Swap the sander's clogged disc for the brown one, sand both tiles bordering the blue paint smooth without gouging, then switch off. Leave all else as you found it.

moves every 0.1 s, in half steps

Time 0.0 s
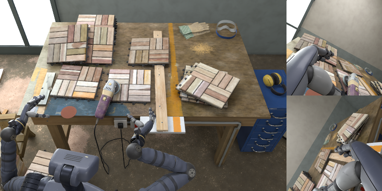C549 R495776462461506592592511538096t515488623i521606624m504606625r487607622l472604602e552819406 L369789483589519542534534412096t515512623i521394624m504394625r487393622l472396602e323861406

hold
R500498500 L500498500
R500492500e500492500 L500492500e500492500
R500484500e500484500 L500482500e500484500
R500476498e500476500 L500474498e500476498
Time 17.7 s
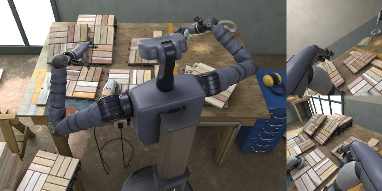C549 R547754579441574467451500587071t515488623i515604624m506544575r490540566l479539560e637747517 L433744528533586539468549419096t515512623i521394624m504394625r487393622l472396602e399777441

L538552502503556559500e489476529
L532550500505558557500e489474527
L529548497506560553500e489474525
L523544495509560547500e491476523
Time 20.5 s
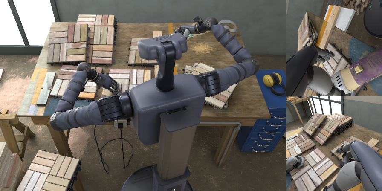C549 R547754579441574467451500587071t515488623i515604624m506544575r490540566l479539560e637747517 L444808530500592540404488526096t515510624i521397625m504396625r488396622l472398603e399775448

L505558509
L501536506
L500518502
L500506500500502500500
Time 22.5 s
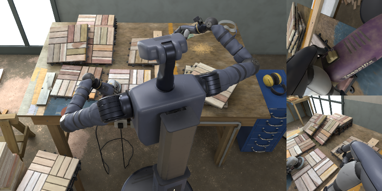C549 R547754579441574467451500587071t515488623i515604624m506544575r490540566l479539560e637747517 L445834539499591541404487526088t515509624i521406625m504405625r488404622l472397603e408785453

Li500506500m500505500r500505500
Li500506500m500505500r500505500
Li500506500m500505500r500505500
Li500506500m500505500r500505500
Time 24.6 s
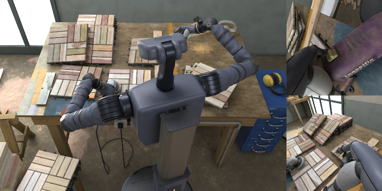C549 R546754579441574467451500587071t515488623i515604624m506544575r490540566l479539560e637747517 L445834539499591541404487526066t515509624i521422625m504433626r488427622l472398604e408785453

Lt500467502i500514498m500506497r500504499l500501501
Lt501460500i500518496m501510496r500505499l500502501
Lt500469499m500511496r500506499l500503502
Li500512498m500511496r500507499l500502501
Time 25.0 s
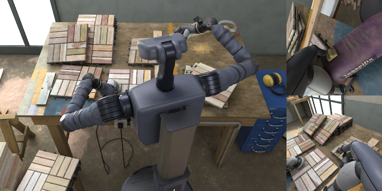C549 R546754579441574467451500587071t515488623i515604624m506544575r490540566l479539560e637747517 L444834539499591541404487526041t517487626i521429624m504434625r487428621l472399604e408785453

hold
Lt498480499l501504502
hold
hold
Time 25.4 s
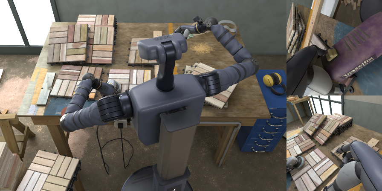C549 R546754579441574467451500587071t515488623i515604624m506544575r490540566l479539560e637747517 L444834539499591541404487527041t517487626i521428624m504434625r487429621l472400605e408785453

R494500499500500504500t500502501i500498501 L500478502
R488500501501498508500t500505501i500495501 L500450502
R482498498503496512500 L502414504t496480499r501507498
R478494495502496514500t500507501i500496500 L502382496498498498500
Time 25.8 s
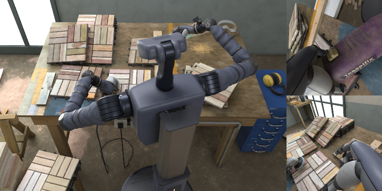C549 R543754579438571467450497587066t515491624i515599625m506544575r490540566l479539560e636749518 L444826540499591541404487526041t517487626i521428624m504434625r487429622l472400605e406782454

R479496493500498514500 L505376495497498492500
R477496493502498516500 L506386497494496485500t495479498l501503501
R474496495502496516500 L508408501489494477500
R474498499502496516500 L507426505487492470500
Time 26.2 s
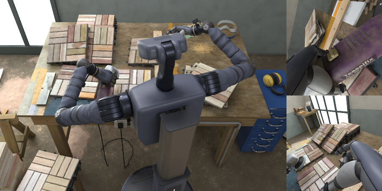C549 R538753578431564466449490585058t515497625i515597625m506544575r490540566l479539560e634753518 L446803540509592539403499524041t517488626i521429624m504435625r487429621l472400605e403777456

R474498497502496516500t500497499i500499500 L510442503486492468500r501506499l501504502
R476498495500496516500t500500499 L510448501488492468500
R476496495502496516500 L510450501488492468500
R476496495502498516500t500501500 L510452501488492468500t494479498i499510498r501507499l501502501
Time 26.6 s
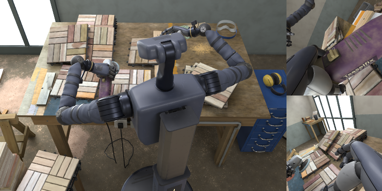C549 R531752578425555464448483583059t515497624i516596625m506544575r490540566l479539560e631758520 L448793541529590533405525517041t516488625i521430624m504435625r488429622l473401605e404778458

R476498495502498516500 L510452501486492468500
R474498495502496516500 L510454501486492468500
R474496497500496516500 L510452501488492468500
R476496497500496516500 L510454499488492468500t497478499i500507499m501508497r500507498l500502501
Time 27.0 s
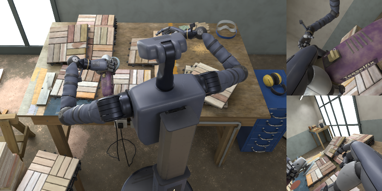C549 R525751578420546463448476582059t515496624i516596625m506544575r490540566l479539560e627764521 L451785542549582529413549508041t514489625i520431624m504435625r488430622l473400605e407780459

R476496495502496516500 L510454499488494468500
R474498495502496516500 L510454499487494470500e506506501
R474498495502496516500 L510454499487492470500t499477499l499502501e506508497
R474496495502498516500 L510454499486492468500e509512495
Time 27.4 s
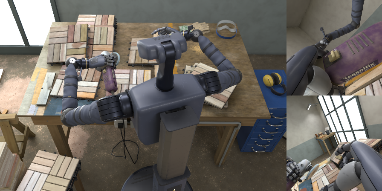C549 R519751578416536460449468580059t515496624i516596625m506544575r490540566l479539560e621771521 L454776543566570527427569500042t512491625i520431624m504435625r487430622l473399604e409783459

R474496495502498516500 L512454499486492468500e511514495
R474496495502496516500 L512454499488492468500t501477499l499503502e511514493
R476496497500496514500 L512456499488492468500e513516491
R474496497500496514500 L510456499488492468500e515516492
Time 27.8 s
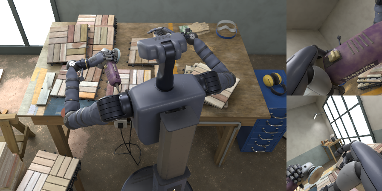C549 R513750577413527459451462578059t515496624i516596625m506544575r490540566l479539560e614777522 L457767543580554526447584490042t512491625i520431624m504436625r487430622l472399604e412787458

R474496495502496516500 L512456499488494468500t502477499l499501501e515518490
R474498495502498516500 L512456499488494468500e517518490
R474498495502498516500 L512458497488492468500t504476500l499501501e520520488
R474496495502496516500 L512456497488492468500e520522486
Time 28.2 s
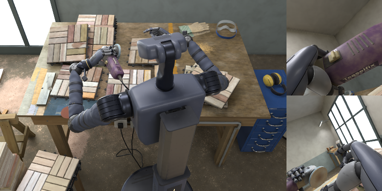C549 R507749577411517457454455577059t515496624i516596625m506544575r490540566l479539560e606783522 L460758544590534528470594481042t512491625i520432624m504436625r487430622l472398604e417792456

R474496495502496516500 L514456498488492468500e522522486
R474496497502496516500 L514456500488492468500t505476499i500505499l499501500e522520486
R474496497500496516500 L514458500488492468500e524520487
R474496495500496516500 L514458498488492468500t506476499m500507497l499499499e526522485
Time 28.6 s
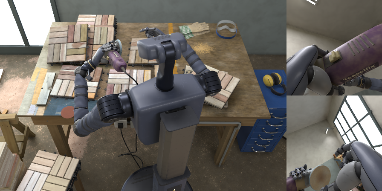C549 R500748577411506454458449575059t515496624i516596625m506544575r490540566l479539560e596789522 L463750545594514532495596473042t512491625i520432624m504436625r487430622l471399604e423797453

R474496495502496516500 L516458498488494468500l499511505e528522485
R474496495502498514500 L516460498487494470500t507477499l500516506e528520487
R478496495503498512500 L514464498489494475500t507476499i500507498m500509496r501508498l502513505e523516489
R484498496501498510500 L510472497490496481500r501508498l503505502e515510490
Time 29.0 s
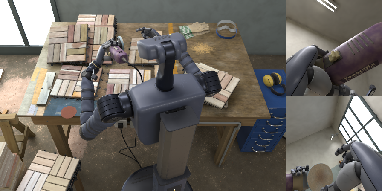C549 R495748576412497452462444573059t515496624i516596625m506544575r490540566l479539560e586792521 L466741545593494536519592466041t515491625i520432624m504436625r487431622l470409608e430802451

R492498497 L506482497493498491500i500507498r501508498l503501500e505504493
L504492498496498498500i500506499l502501500e497500494
L502494498
hold
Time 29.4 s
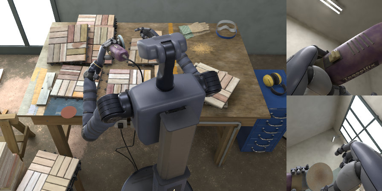C549 R493747576413495451463443573059t515496624i516596625m506544575r490540566l479539560e584793521 L466740545592490538524591465041t515491625i520432624m504436625r487431622l471408608e432803451

hold
hold
R503496494
R503496492
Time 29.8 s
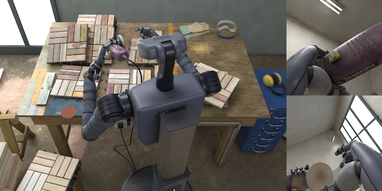C549 R494747576413495451463443573059t515496624i516596625m506544575r490540566l479539560e584793520 L466740545592490538524591466041t515491625i520432624m504436625r487431622l471408607e432802451

hold
hold
hold
Lt505476499m501507497l501501500
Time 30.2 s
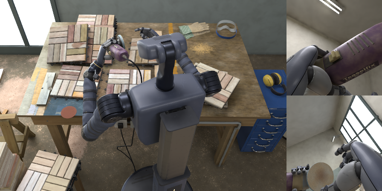C549 R494747576413495451463443573059t515496624i516596625m506544575r490540566l479539560e585793520 L466740545592490538524591466041t515491625i520432624m504436625r487431622l471408607e432802451

hold
hold
R465504490500496504500
R432512482499492508500
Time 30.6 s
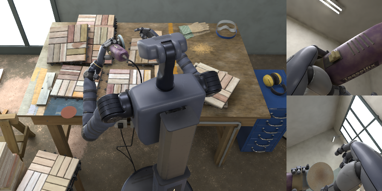C549 R491748575413494450462443573059t515496624i516596625m506544575r490540566l479539560e582793520 L467740545592490538524591466041t515491625i520432624m505436625r487431622l471408607e432802451

R426512479499492510500e440506499
R442508483499494508500e454502499
R459504485
R472500485 Li500505499l499500500
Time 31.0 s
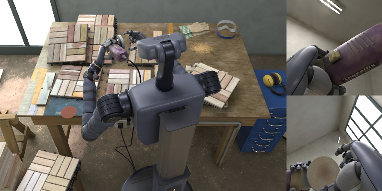C549 R477750572416489446462441571059t515496624i516596625m506544575r490540566l479539560e570794520 L466740545592490538524591466041t515491625i520432624m505436625r487431622l471408607e432802451

R480498486
R482498486
R485500488
R489500491 Lt506476499m500506498
